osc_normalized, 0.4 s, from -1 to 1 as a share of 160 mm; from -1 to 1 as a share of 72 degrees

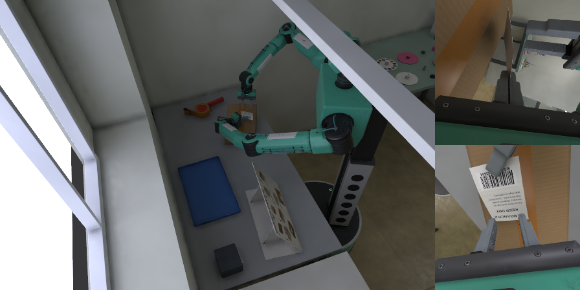R 538 -298 196, -1 14 -99, 100 6 0, 36. L 534 -211 181, -63 -71 -32, -22 -24 95, 0. Base. Camera 334 1258 1635, 18 -64 -75, -98 -17 -8

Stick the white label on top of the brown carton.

[-0.008, 0.026, -0.249, 0.000, 0.000, 0.000, 0.34, -0.003, 0.035, -0.240, 0.054, -0.045, -0.001, 0.99, 0.000, 0.000, 0.000]
